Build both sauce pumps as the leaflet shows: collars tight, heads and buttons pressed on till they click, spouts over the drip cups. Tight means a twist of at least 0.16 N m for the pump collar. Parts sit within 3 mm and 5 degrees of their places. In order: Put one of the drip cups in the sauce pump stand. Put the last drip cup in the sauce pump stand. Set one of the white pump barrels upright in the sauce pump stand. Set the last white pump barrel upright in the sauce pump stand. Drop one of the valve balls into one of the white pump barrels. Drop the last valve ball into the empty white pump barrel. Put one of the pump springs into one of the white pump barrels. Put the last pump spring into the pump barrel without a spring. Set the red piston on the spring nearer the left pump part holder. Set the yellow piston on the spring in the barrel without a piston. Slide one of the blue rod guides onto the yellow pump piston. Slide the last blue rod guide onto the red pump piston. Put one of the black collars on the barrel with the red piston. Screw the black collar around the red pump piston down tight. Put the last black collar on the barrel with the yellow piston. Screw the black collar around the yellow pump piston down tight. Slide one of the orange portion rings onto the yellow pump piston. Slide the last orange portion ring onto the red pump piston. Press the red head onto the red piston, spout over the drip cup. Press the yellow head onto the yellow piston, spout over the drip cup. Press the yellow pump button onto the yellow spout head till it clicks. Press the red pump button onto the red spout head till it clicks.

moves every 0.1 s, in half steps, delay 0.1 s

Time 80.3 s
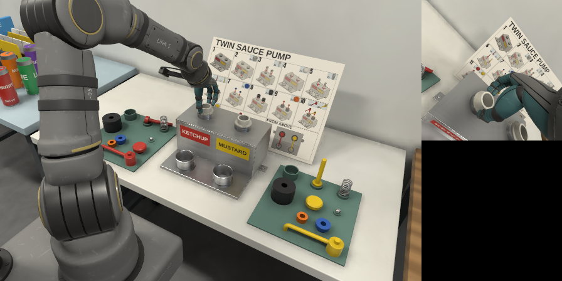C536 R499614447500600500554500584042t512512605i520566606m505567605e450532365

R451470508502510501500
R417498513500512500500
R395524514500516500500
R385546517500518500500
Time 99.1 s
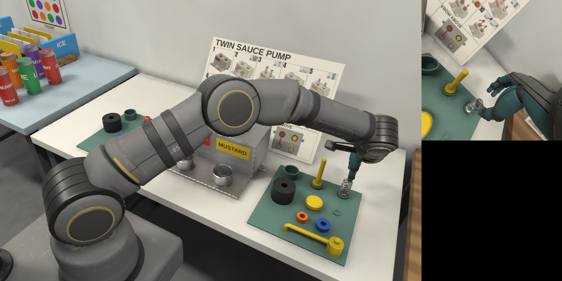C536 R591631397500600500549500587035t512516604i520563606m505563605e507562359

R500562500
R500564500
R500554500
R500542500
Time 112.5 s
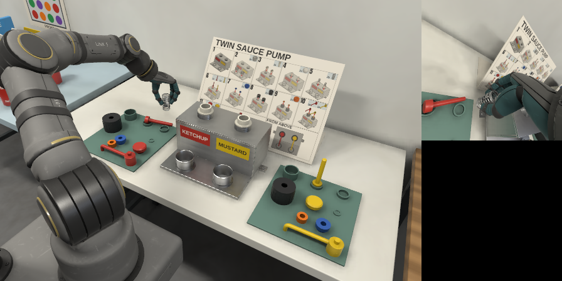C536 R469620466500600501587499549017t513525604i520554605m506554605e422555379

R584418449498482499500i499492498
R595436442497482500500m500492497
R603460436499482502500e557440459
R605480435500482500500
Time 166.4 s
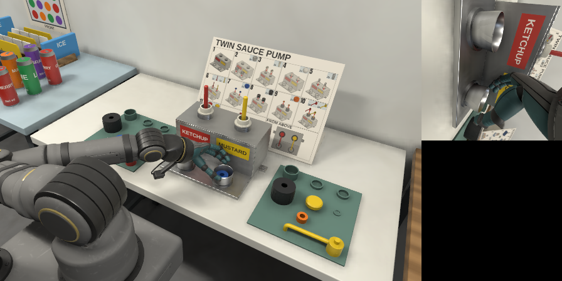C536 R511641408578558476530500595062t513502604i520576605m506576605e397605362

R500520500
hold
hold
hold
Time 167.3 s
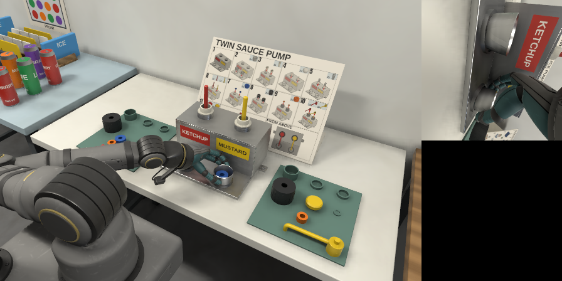C536 R511645408578559476530499595052t513508605i520573605m506572605e398607362

Rt500502500i500495500m500495500
Rt500498500i500495500m499500500
Ri500495500m500501500
Rt500502500i500499500m500498500
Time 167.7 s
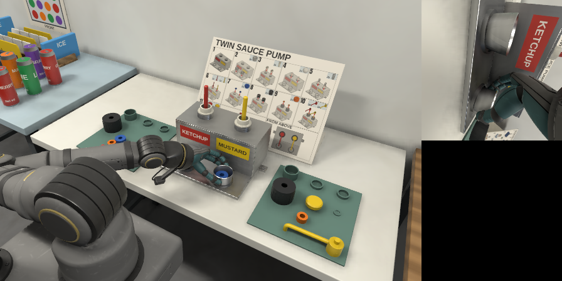C536 R511645408578559476530499595048t513508605i520568605m505569606e398607362

Rt500508499i499497499m500495499
Rt500513498i499495499m500493498
Rt500513498i499493499m500493498
Rt500514499i500492500m500492499
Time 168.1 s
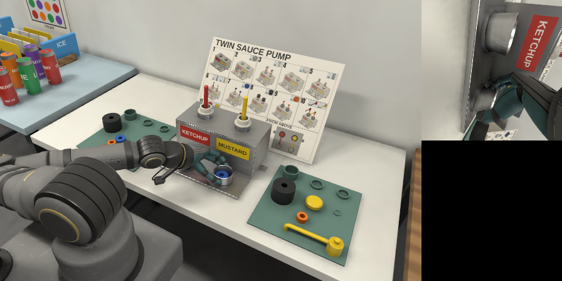C536 R511645408577559476530499595046t513509604i520567605m505568605e398607362

Rt500514499i500492499
hold
Ri499492499
hold
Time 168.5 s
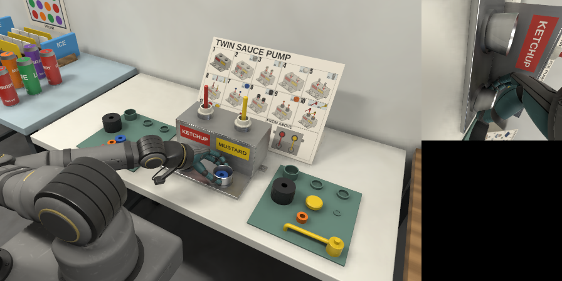C536 R511645409578559476530499595045t513509604i521566605m506567605e398607362

hold
R501492498
R501480498
R501470498
R503468500500502503500
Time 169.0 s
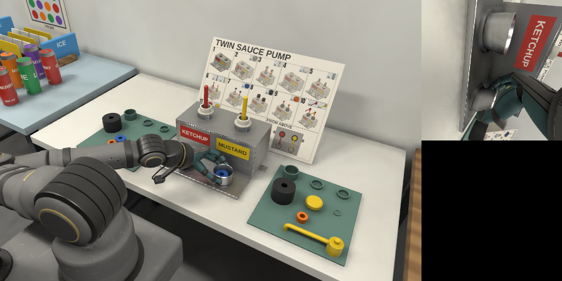C536 R511643408578558476530500595045t513509605i520566605m506567605e397606362

R509476492505506515500
R517486483509510529500
R524492476513512537500
R524496476516512540500e538462563
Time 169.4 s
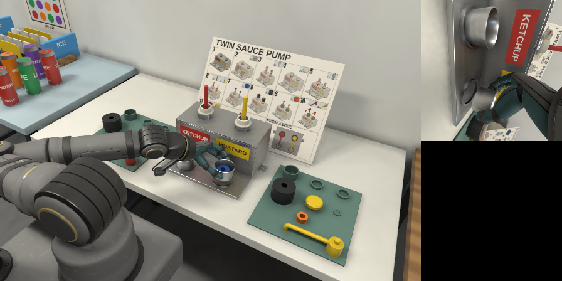C536 R512639407572564475532500595045t513509605i520566605m506567605e398601366

R524498476517512541500e543464564
R524498473517514541500
R524498473518514540500
R524498476518514540500
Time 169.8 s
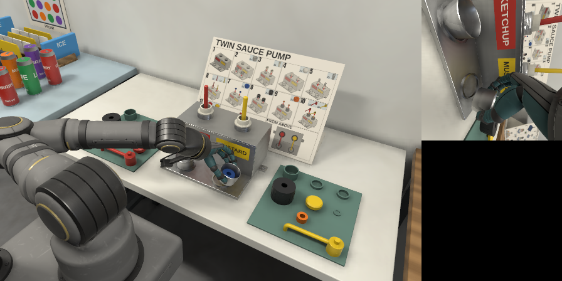C536 R515638403552582477540500592045t513509605i520566605m506567605e405594377

R524500476520512538500e569452558
R523502477521512540500e575454554
R521504476521514540500e583456548
R520504477523514538500e589452541
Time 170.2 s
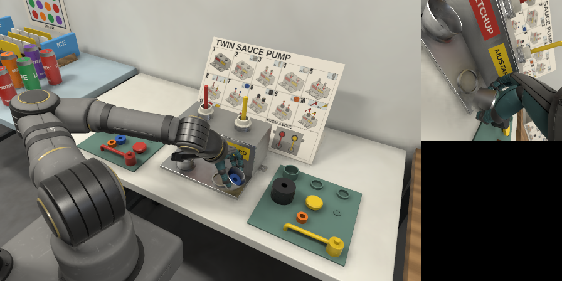C536 R518638399530594484547500588045t513509605i520566605m506567605e417586387

R520506480523514538500e589454535
R519506482524512537500e589460529
R516506482524512537500e592464522
R516506482524514537500e593466515
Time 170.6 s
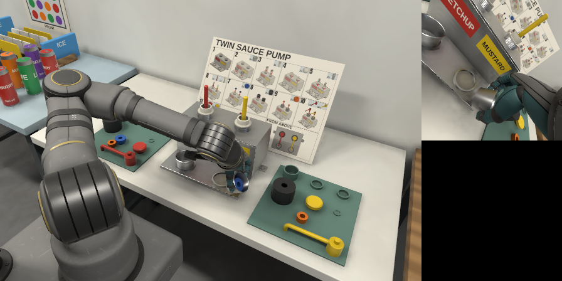C536 R521639396506600496554500584045t513509605i520566605m506567605e432578394

R514508483527514536500e591472511
R513510485527514536500
R510510488528512535500
R509512489528512535500
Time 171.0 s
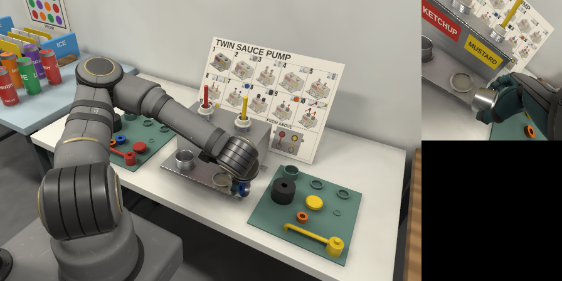C536 R522640393485598512561500580045t513509605i520566605m506567605e448573396

R508512491529514533500
R507512492529514533500t502515498i499493499e579494489
R509512492528512532500
R511512491528510529500
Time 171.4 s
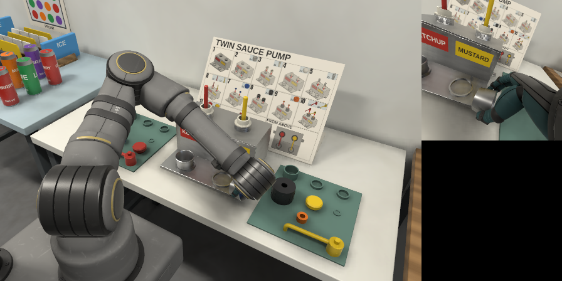C536 R523642392467589530567500574045t513509605i520566605m506567605e463570395

R512512489526506528500
R509512489526504525500e577500472
R509510492524502524500e574494466
R508510494521500521500e566486464
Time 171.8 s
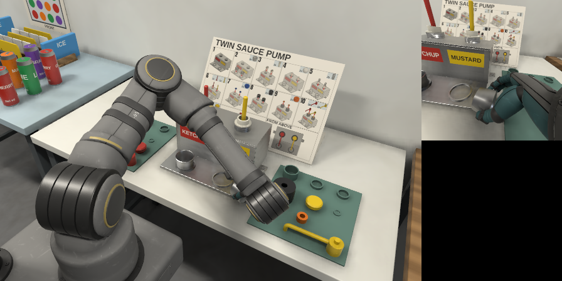C536 R524643391454576545570500571045t514509604i520566605m505567605e476570392

R505506494e546492471
R503504497
R501502498502500501500
hold
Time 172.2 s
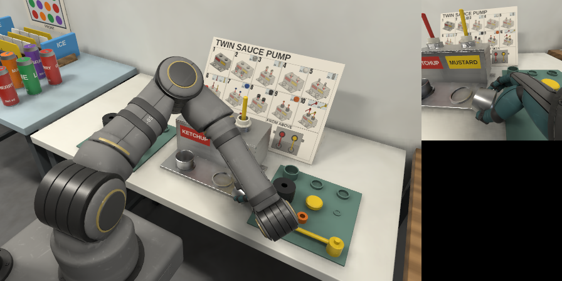C536 R525644390447567552570500571045t514509604i520566605m505567605e485569387

hold
R501506498505500507500
R503508497509500511500e530502481
R505508494515500516500t500514498e541498472
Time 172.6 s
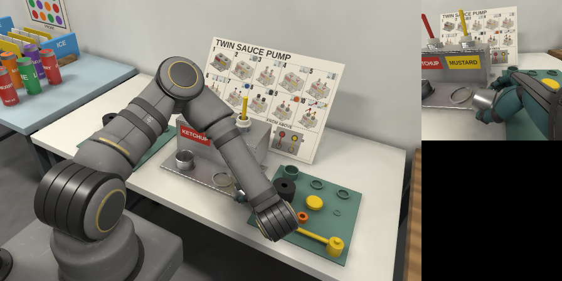C536 R525644390446566552570500571045t514509604i520566605m505567605e486569387

R507506492517500514500e544498467
R507506492517500517500e543506469
R507506495515500516500e539506470
R507506495515500516500e536506471
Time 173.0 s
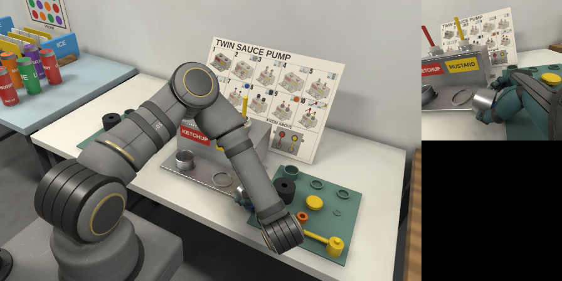C536 R526644390441556558570500571045t513509604i520566605m505567605e493569382

R505504497514500512500e531502471
R504506495512500513500
R504506495511500512500e526504473
R504506495511500512500
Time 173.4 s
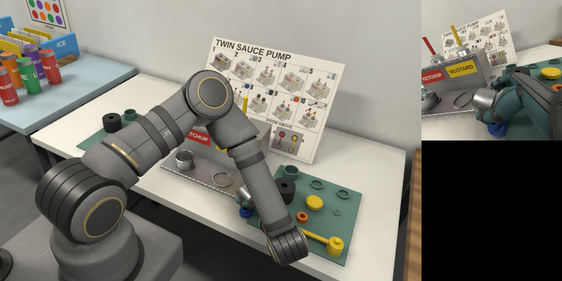C536 R527645389436545562570500571045t513509604i520566605m505567605e499570377

R504504495512500510500e525502471
R503504497
R501504498505500504500
hold
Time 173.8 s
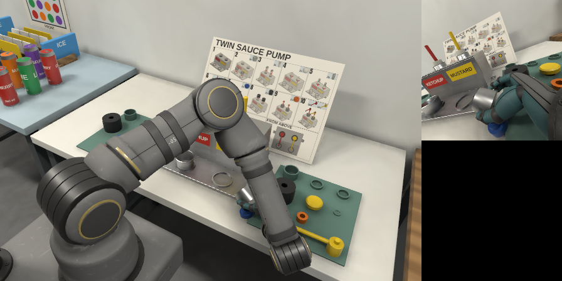C536 R527645388433537565570500572045t513509604i520566605m505567605e503572372

hold
hold
R500492500
R500484500e497474492
R502474501494500495500e489456491
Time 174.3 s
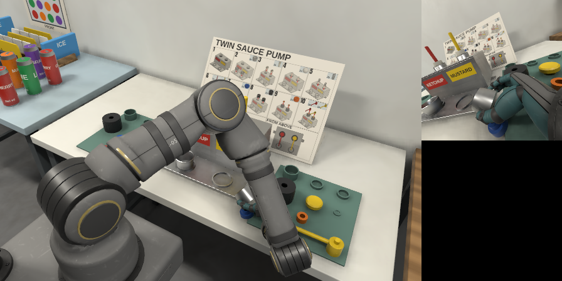C536 R527645388433536565570500571045t513509604i520566605m505567605e504572372

R500472500488500490500e481446494
R499476502480500480500
R497484503473500474500
R495490506469500468500
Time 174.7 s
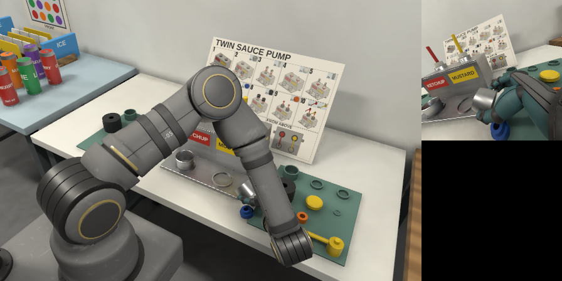C536 R527640388436543563570500571045t513509604i520566605m505567605e501564371

R492492509468500467500
R490492512468500467500
R488492514468500467500
R487492518467498468500
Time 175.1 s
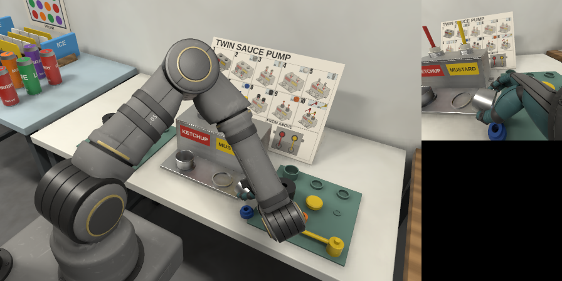C536 R526639389447566553570500571045t513509604i520566605m505567605e490554375

R484494518468496470500
R484496521469492468500e414464513
R483496522468488467500e414470510
R482498524469486465500i500493499m499492498e414474507
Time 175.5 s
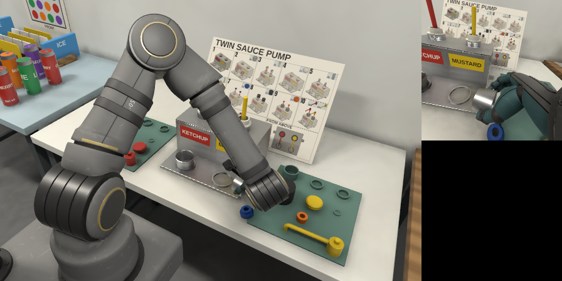C536 R524638392460584538569500572045t513509604i520566605m505567605e477546377

R479498527469486465500e414474502
R478500526472486465500e415478497
R476500527472486465500e415484495
R476500527473486464500e416488493
